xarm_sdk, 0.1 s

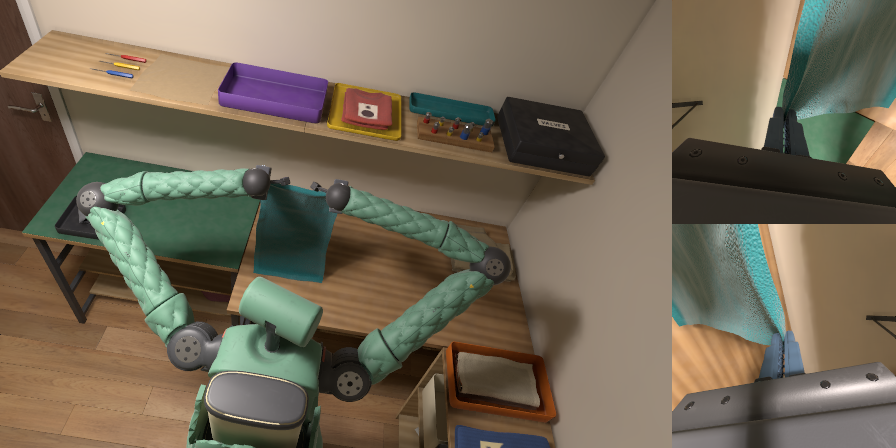R 627 -108 463, 74 2 -68, 68 1 74, 4. L 621 154 463, 74 1 -68, -68 -2 -74, 4. Base. Camera -525 -83 1547, 68 -2 -73, 12 -98 15
right.set_servo_cartesian([627.1, -107.9, 462.6, 132.5, 0.0, 91.2])
right.set_gripper_position(31)
left.set_servo_cartesian([621.0, 153.8, 463.2, -132.5, -0.2, -88.8])
left.set_gripper_position(31)
base.move(0.0, 0.0, 0.0)

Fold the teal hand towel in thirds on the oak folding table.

right.set_servo_cartesian([647.8, -107.8, 455.3, 133.7, -0.2, 91.2])
right.set_gripper_position(19)
left.set_servo_cartesian([641.5, 154.9, 455.7, -133.7, 0.0, -88.8])
left.set_gripper_position(14)
